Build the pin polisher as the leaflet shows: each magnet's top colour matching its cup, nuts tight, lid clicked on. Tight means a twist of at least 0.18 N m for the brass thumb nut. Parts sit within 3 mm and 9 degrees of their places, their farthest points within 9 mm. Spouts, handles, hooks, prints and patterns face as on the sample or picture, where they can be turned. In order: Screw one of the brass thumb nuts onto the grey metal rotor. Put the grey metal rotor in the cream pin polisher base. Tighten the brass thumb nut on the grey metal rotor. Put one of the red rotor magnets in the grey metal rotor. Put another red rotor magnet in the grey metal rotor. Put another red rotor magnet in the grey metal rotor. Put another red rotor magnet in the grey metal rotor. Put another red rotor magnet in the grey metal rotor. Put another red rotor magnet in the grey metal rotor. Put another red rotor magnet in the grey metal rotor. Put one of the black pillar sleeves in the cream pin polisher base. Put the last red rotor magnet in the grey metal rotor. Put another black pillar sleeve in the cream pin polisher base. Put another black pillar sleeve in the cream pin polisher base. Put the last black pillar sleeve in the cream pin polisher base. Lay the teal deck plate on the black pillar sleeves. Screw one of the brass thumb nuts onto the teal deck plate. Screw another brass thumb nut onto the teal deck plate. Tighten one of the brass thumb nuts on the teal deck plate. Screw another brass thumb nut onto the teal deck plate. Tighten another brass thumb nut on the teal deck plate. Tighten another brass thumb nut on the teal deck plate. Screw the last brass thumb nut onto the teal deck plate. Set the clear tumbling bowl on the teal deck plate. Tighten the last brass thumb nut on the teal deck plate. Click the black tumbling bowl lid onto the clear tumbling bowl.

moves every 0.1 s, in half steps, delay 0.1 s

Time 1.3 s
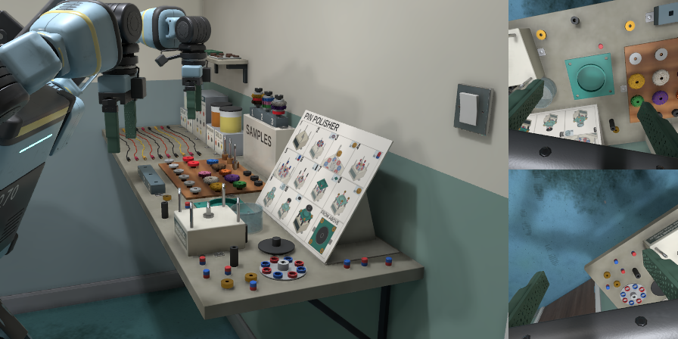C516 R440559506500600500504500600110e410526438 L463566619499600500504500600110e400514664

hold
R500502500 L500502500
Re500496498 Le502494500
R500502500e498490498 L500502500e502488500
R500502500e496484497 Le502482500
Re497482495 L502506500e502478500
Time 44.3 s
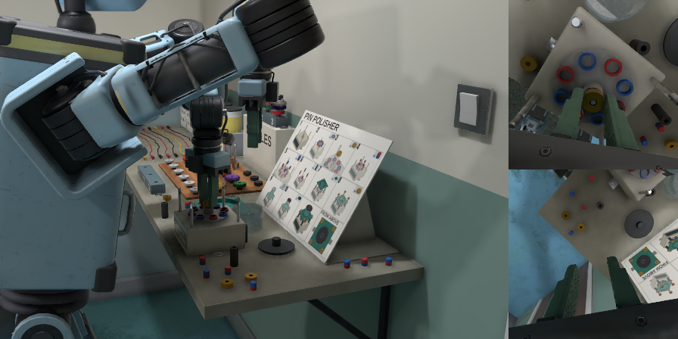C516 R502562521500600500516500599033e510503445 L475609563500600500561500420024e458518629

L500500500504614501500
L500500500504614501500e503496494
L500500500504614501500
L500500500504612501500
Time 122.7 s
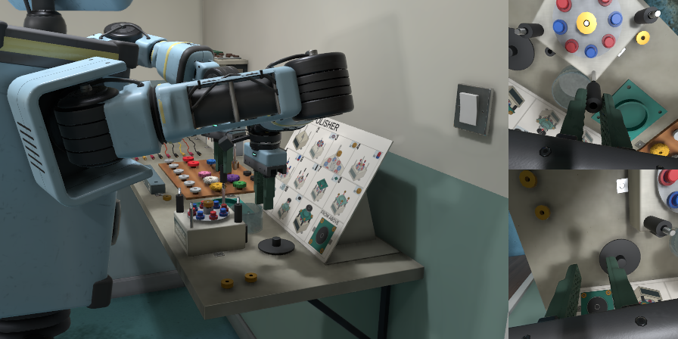C516 R507599537500600500457500590031e526527464 L484595580500600500429500570017e419520618

L500534500
L500546500e508518499
L500552500e509520497
L500550500
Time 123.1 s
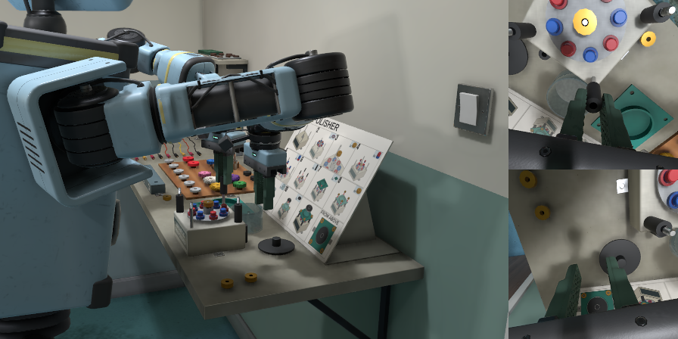C516 R507599537500600500457500590031e526527464 L483603580500600500429500570017e420523618

L500538500
L500528502
L500512502
L500504500
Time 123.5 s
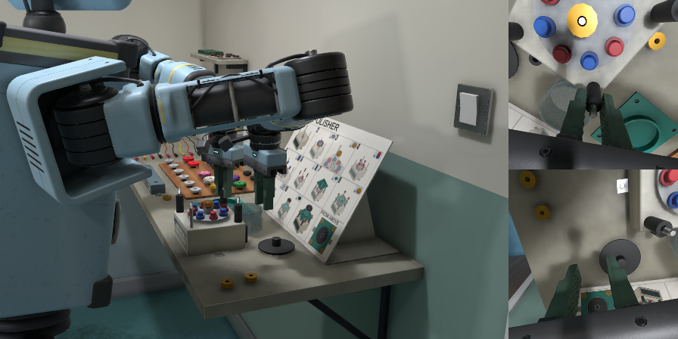C516 R507599537500600500457500590031e526527464 L483610580500600500429500570017e421528618

hold
hold
L500500500
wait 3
L500500500500500500513
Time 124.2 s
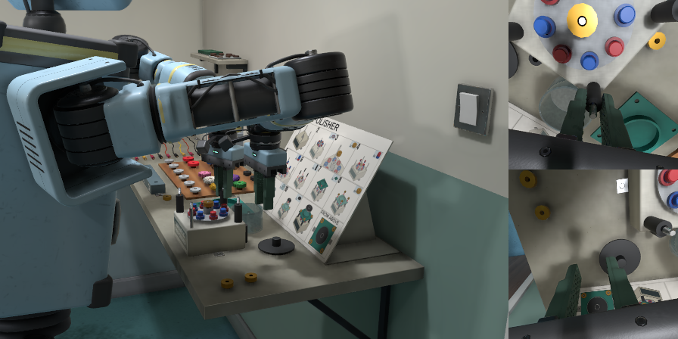C516 R507599537500600500457500590031e526527464 L483610580500600500429500570017e421528618

L500502500
hold
hold
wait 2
R506502503500500500497 L500492500
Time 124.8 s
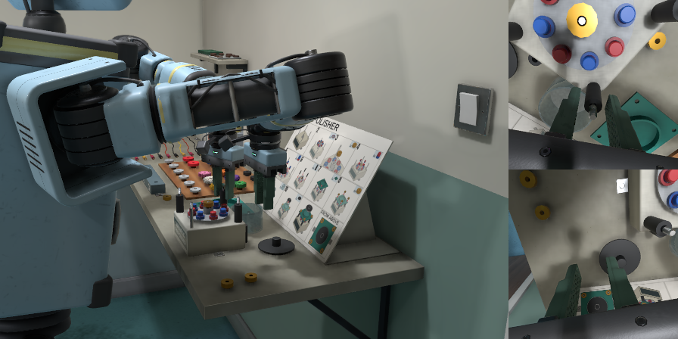C516 R507599537500600500457500590031e526526464 L483611580500600500429500570030e421528618

R516502513500500502500 L500476500
R528504529497502504500 L500454500
R538506551495504507500 L500428502
R535510571494506509500 L500410514500496500500e479454503
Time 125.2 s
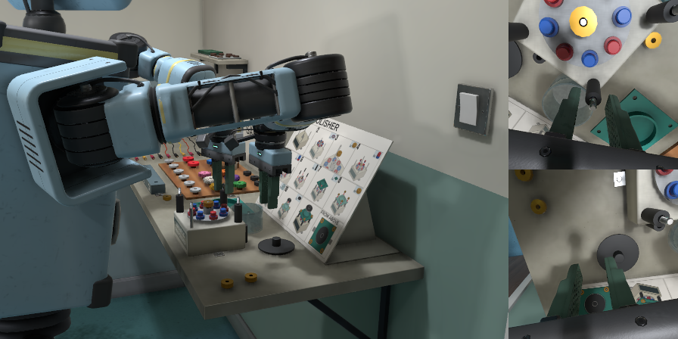C516 R511600540499600499457500590028e526528467 L483605580500600500429500570030e420525618

R510516587496508512500 L497410540500488500500e468454509
R481520588496508513500 L495434568500482500500e463470516
R453522575496506512500 L493484588500478500500e464500522
R444516556497504508500 L494530594500478500540e472522524
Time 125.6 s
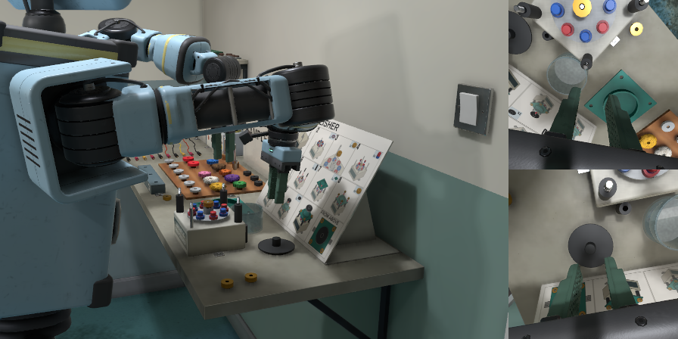C516 R513603557489599496462500593028e521533484 L483588589500600500423500564030e414517620

R454510535499504506500 L496566585500480500540e482538521
R471508517 L496586572500482500540e491548519
R489502506 L499590567500484500540e496550513
R498500502500500500500 L499588565500486500540e499548508
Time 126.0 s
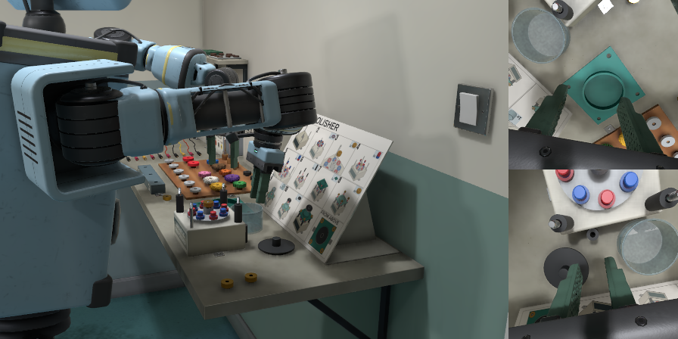C516 R504605566484599494465500594028e516537493 L482600607500600500414500551066e409524625

L496588560500488500530e501548504
L496576548502490498500
L499556528502494498500
L500536510
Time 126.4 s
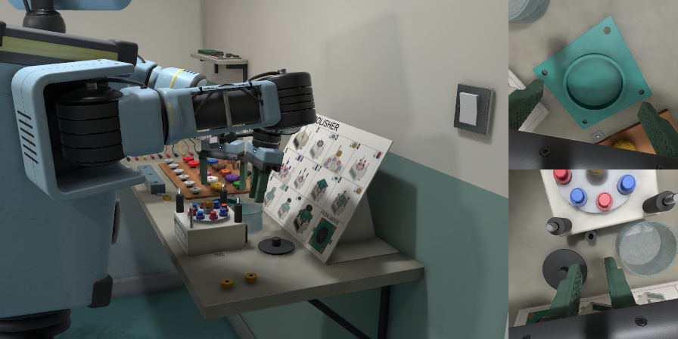C516 R503605566484599494465500594028e516537494 L481618620500600500410500543110e409535626

L502516502
hold
hold
R500500500
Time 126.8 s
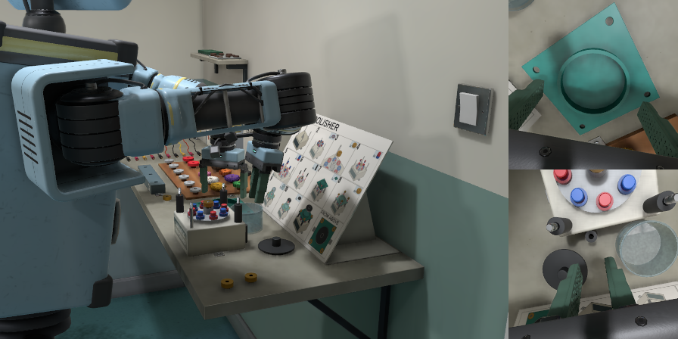C516 R503605566484599494465500594028e516537494 L481623621500600500409500542110e410538626

R498502498
R493510495
R487522494
R481534495
R480540497
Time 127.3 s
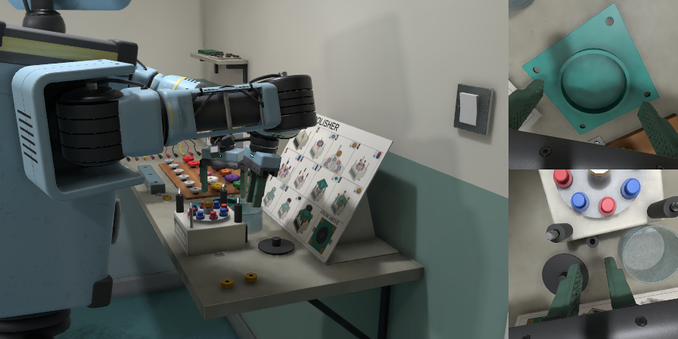C516 R501609565484599494465500594028e516538493 L481623621500600500409500542110e410538626

R484536497
R490526498
R494512499
hold
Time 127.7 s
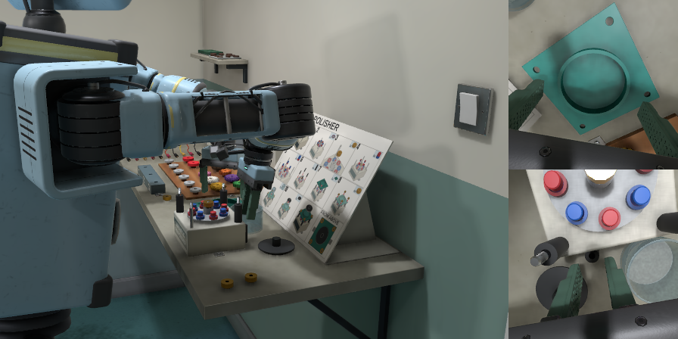C516 R498616565484599494465500594028e516542494 L481623621500600500409500542110e410538626

hold
hold
R498518500 L498512498
R496534497 L499524496500500502500
R494536497 L499532496
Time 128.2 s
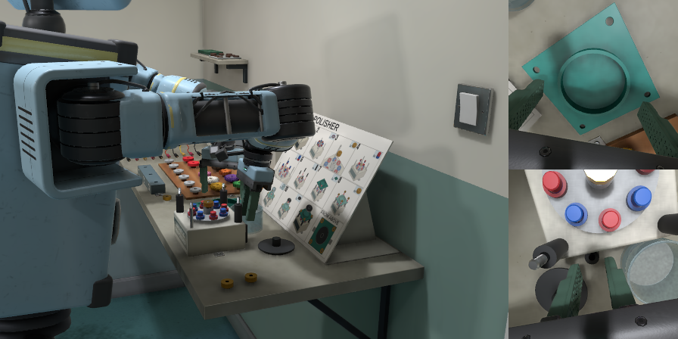C516 R498617565484599494465500594028e516542494 L481623621500600500409500542110e410538626

R496526499 L499534496
R496516499 L498528498
L500520500
L502508500
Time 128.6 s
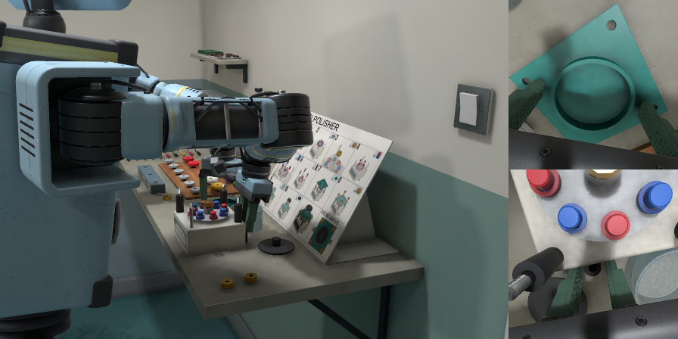C516 R497623564484599494465500594028e515546494 L481631620499600500409499542110e411542625

hold
hold
R500500500500500500486
hold
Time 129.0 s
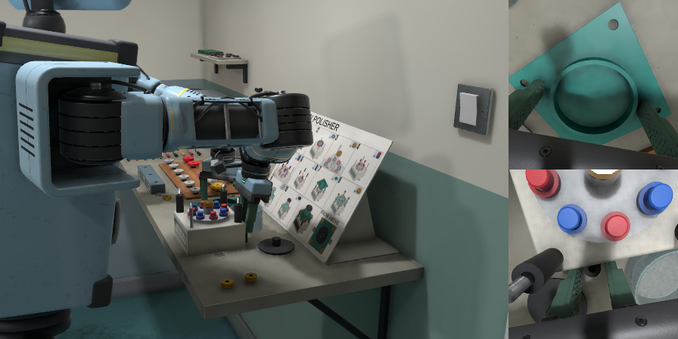C516 R497623564484599494465500594028e515546494 L481632620499600500409499542110e412543625

hold
hold
L500500500500500500477
hold
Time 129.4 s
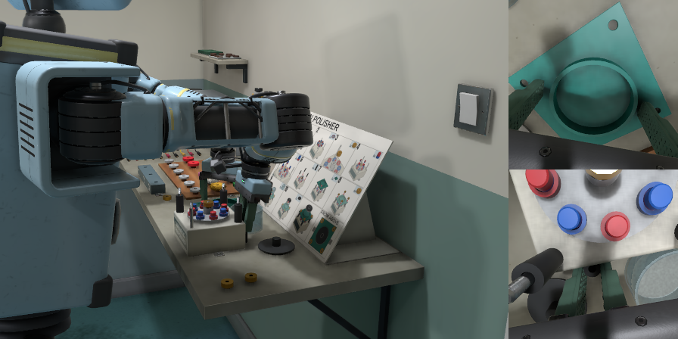C516 R497623564484599494465500594017e515546494 L481632620499600500409499542110e412543625

hold
hold
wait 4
R504482501 L500484500
R508464503 L500462500e493474505
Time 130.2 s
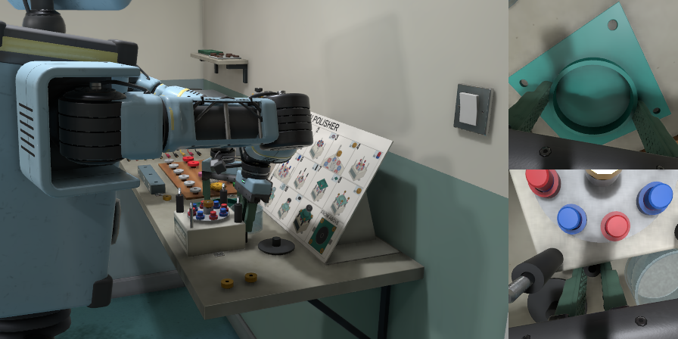C516 R497623564484599494465500594017e515546494 L481632620499600500409499542092e412543625

R512448504 L500438500e489460506
R516442503 L498428500e485458506
R523438506 L500436500500498500500e487466504
R521440508 L500456500e491476503
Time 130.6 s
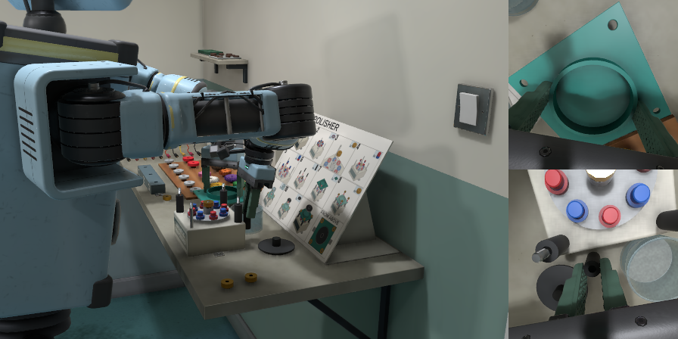C516 R500613565484599494465500594017e516541493 L481620620500600500409500542092e410536626

R498440498500494500500 L500480500
R474430486500486500500e504452488
R446426471500480500500
R430432458500476500500
